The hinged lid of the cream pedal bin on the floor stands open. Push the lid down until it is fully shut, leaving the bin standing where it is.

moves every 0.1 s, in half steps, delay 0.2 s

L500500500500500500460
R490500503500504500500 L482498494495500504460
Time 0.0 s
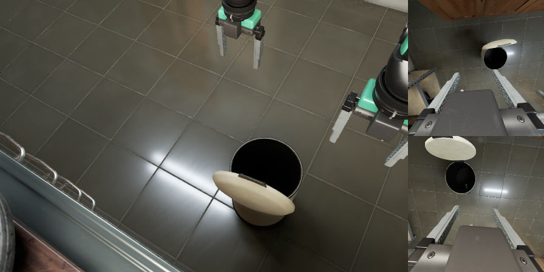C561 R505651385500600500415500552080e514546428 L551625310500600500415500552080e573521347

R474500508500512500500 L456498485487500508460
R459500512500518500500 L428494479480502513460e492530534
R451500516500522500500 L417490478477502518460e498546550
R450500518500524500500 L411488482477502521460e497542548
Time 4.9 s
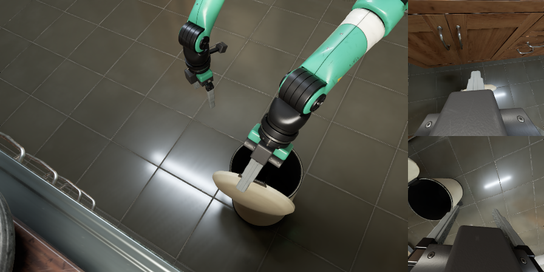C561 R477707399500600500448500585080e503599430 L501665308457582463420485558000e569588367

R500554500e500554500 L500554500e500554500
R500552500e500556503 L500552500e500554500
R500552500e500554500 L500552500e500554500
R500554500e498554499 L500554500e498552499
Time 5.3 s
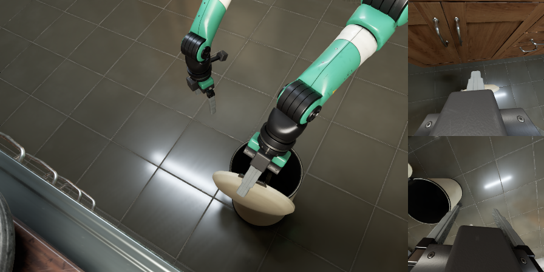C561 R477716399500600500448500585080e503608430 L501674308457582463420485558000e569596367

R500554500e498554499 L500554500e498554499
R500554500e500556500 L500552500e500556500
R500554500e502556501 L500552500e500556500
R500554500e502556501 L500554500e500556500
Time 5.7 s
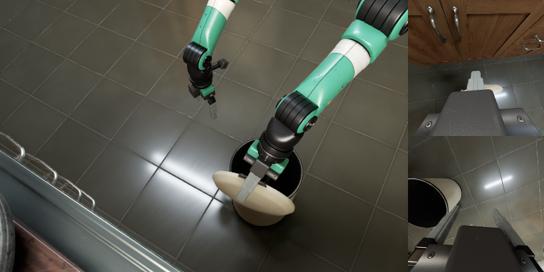C561 R477723399500600500448500585080e503616430 L501681308457582463420485558000e569605367

R500554500e500556500 L500556500e500556500
R500554500e500556500 L500556500e498554499
R500554500e500554500 L500554500e500554500
R502552501e500556503 L500552500e500554500
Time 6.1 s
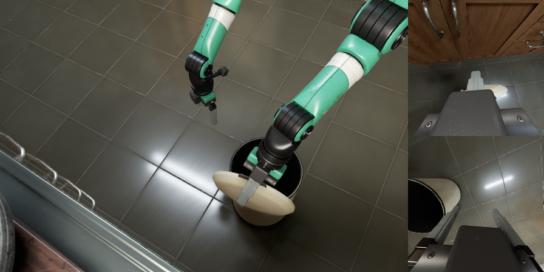C561 R477732399500600500448500585080e503625431 L501690308457582463420485558000e569614367

R500546500e507558508 L500546500e503558502
R500540500e512560514 L500540500e506558505
R500530500e509548512 L500530500e505548504
R500522500e505532506 L502522501e503530502
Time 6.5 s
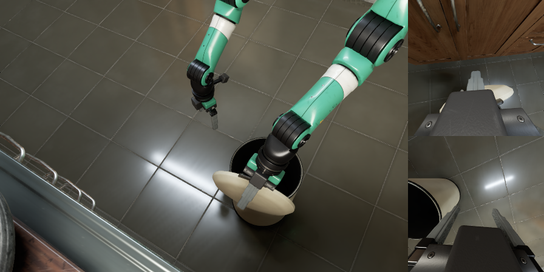C561 R477741399500600500448500585080e503634431 L501699308457582463420485558000e569622368

Re500514500 Le500514500
hold
hold
L500502500
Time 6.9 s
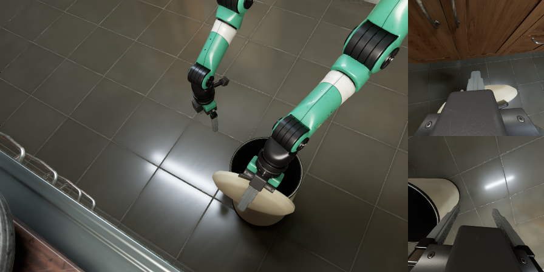C561 R477744399500600500448500585080e505640433 L501702308457582463420485558000e570628368

hold
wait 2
L512496524502502501500
L525490551500502503500
L541490583501504506500
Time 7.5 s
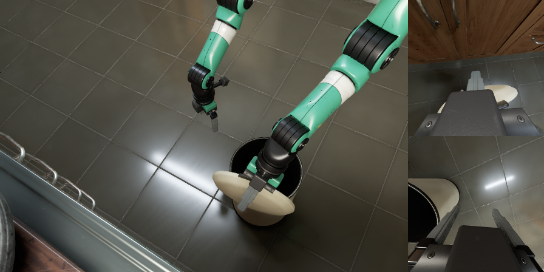C561 R477744399500600500448500585080e505640432 L501702308457582463420485558000e570628368

L552492601502504507500
L562504615504504505500
L567514624505504506500
L570530627508504503500
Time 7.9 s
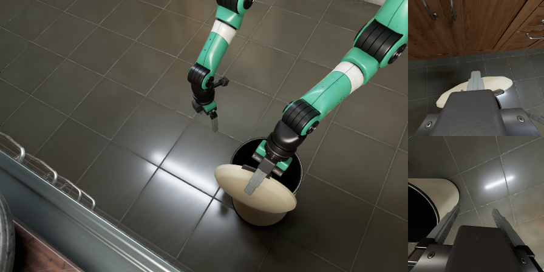C561 R477744399500600500448500585080e505640432 L507701320454581464421482559000e580636378

L572544625513504500500
L570560617516502495500
L566574609518502493500
L561584600517500490500
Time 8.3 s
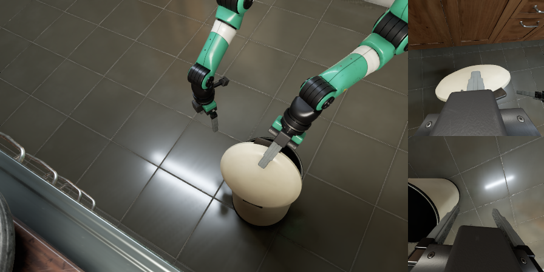C561 R477744399500600500448500585080e505640432 L516704337453582467423479560000e595643391

R500500500 L556594589517500487500
L550602577517500487500
L544608565516500489500
L536608552513500490500
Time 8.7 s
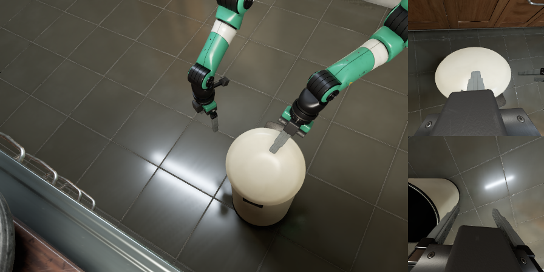C561 R477744399500600500448500585080e505640432 L528719355458587476421478558000e603643397

L527604540510498490500
L520592530510498490500
L513578520509498492500
L509560512506500492500
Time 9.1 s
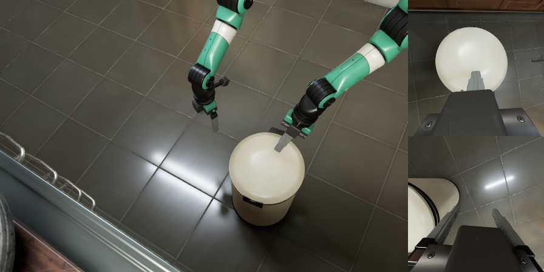C561 R477744399500600500448500585080e505640432 L533736364463591482420478556000e601643396

L505542506505500494500
L504524505
L500510503502500497500
hold
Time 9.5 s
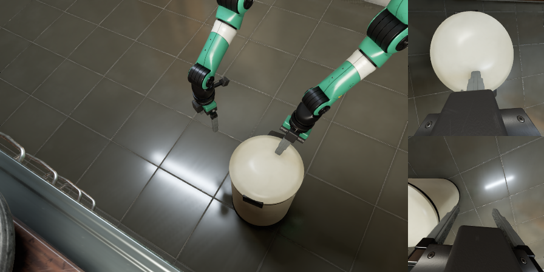C561 R477744399499600500448500585080e505640432 L534746366467593485419480555000e593642392

hold
L502502501
hold
L503488502500500500540
L509464504498500503540
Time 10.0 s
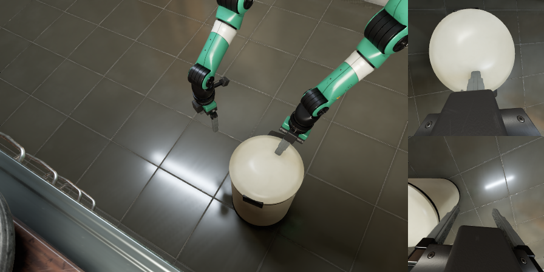C561 R477744399500600500448500585080e505640432 L534746366468593486418480554000e591642392

L514428508496500505540
L523396509496502509540
L524382511494502511540
L523386509494502511540
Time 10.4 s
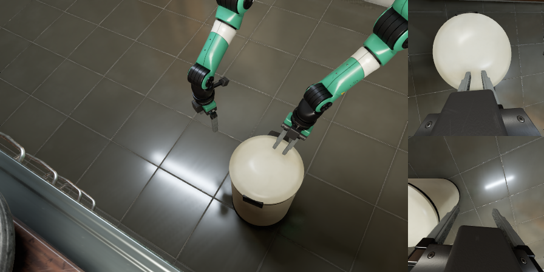C561 R477744399500600500448500585080e505640432 L536740366466593485419480555032e597643395

L517412507497502508527
L509446504
L503476502499500502500
hold
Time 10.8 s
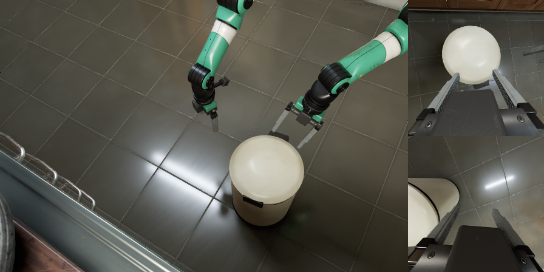C561 R477744399500600500448500585080e505640432 L539723368461591483421477556080e613643402

hold
hold
hold
hold
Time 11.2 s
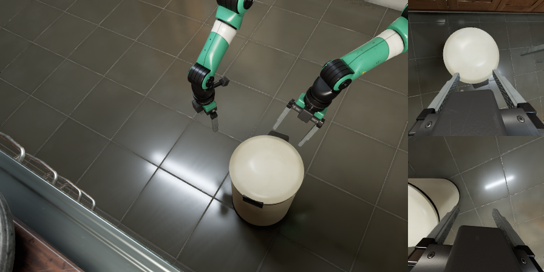C561 R477744399500600500448500585080e505640432 L539721368461590482421477556080e615643403

hold
hold
hold
hold
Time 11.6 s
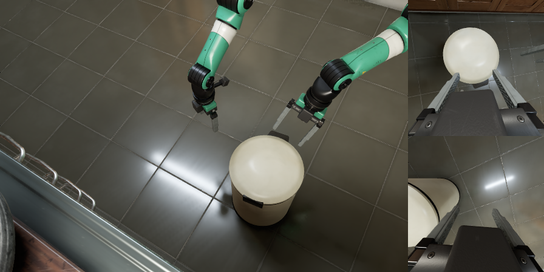C561 R477744399500600500448500585080e505640432 L539721368461590482421477556080e615642403

hold
hold
hold
hold
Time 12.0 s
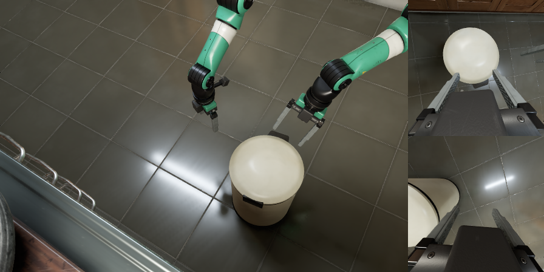C561 R477744399500600500448500585080e505640432 L539721368461590482421477556080e615642403

done
